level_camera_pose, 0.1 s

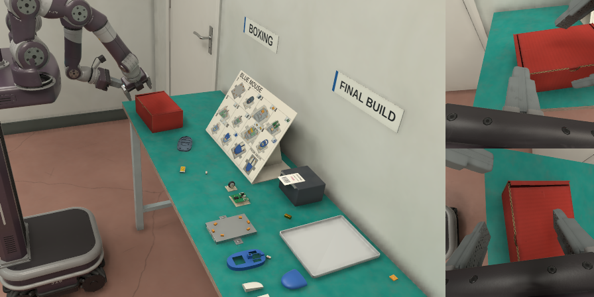R -313 756 1675, 5 80 60, 79 -40 46, 90. L -389 759 1735, 84 40 36, 28 25 -93, 0. Base. Camera 1698, 3 52 85, 100 -6 0
R422689669505580560579460546090 L403690684584540536528525407000 B500500500

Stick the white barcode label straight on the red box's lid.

R422689668505579561579460546090 L403690683584540536528525407004 B505468532
